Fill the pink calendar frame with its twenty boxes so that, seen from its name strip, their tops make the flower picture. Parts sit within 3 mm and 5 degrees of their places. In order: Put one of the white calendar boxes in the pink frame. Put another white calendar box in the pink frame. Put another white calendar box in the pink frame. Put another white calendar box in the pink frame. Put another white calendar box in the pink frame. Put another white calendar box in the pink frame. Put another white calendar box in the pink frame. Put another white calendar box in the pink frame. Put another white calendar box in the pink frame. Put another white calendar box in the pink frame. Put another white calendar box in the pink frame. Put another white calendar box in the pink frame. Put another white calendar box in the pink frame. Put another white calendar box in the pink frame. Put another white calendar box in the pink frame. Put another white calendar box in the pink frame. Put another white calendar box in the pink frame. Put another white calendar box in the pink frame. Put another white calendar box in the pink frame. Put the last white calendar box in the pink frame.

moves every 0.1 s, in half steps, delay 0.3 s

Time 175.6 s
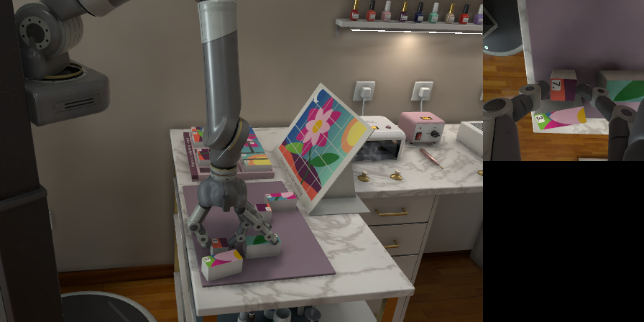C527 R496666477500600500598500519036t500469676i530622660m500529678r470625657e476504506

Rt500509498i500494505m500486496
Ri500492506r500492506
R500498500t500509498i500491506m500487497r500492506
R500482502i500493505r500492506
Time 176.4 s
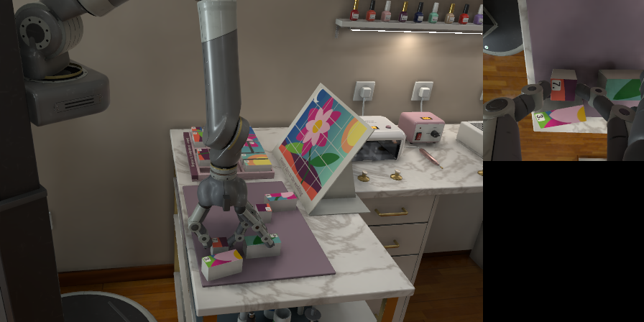C527 R497663477500600500598500519033t500471675i530610668m500527678r470612667e474501508

R496470527i500495502r500492504
R493482550
R491490572i500495502
R486498597i500495502r500496502
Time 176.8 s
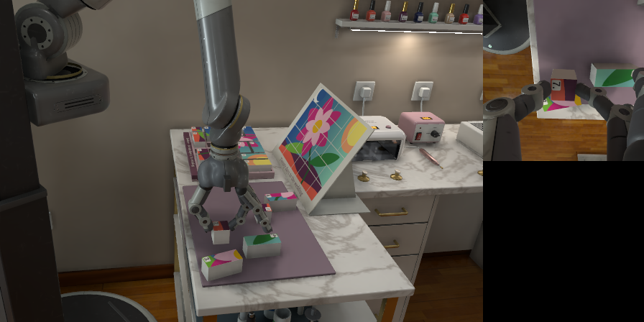C527 R496652479500600500598500519033t500471675i530602673m500527678r470602673e469493514

R485500612e485490575
R483502618
R483502618
R483500618
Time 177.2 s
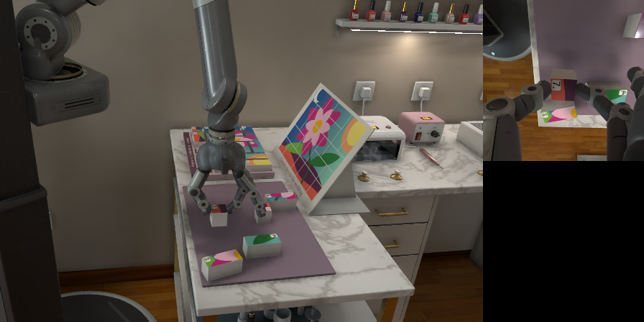C527 R494650497500600500598500519033t500471675i530596676m500527678r470597676e465490527

R483500618
R482502620
R482502620
R483500618
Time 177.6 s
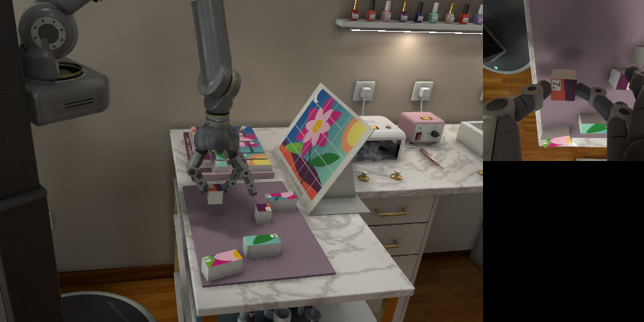C527 R490650523500600500598500519033t500471675i530595676m500527678r470595677e460489544

R485500618
R483500618e446514585
R483502614e443516579
R485504601
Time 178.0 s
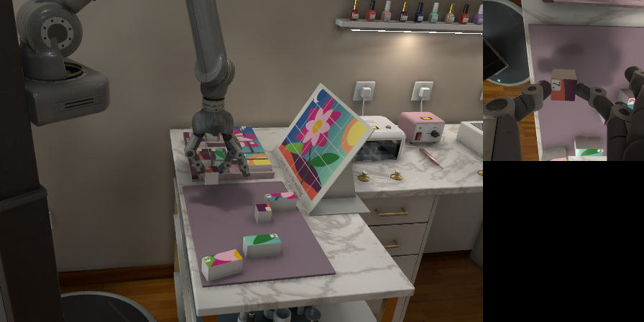C527 R487651549500600500598500518033t500471675i530595676m500527678r470595677e450490563

R488508583502500500500
R492514556
R497520533
R498530516
